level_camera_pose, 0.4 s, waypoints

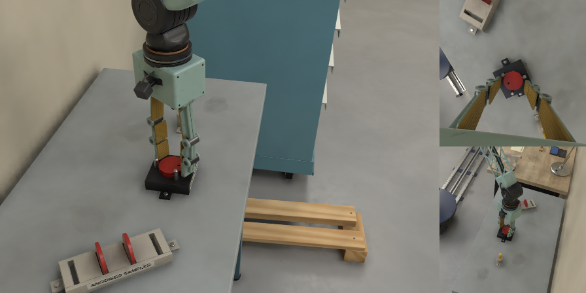R -89 643 779, 0 100 0, -73 0 68, 71. Camera 700, 1 62 78, 100 -1 0
R478661445500600500427500568071

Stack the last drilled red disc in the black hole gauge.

R478660445500600500427500568065
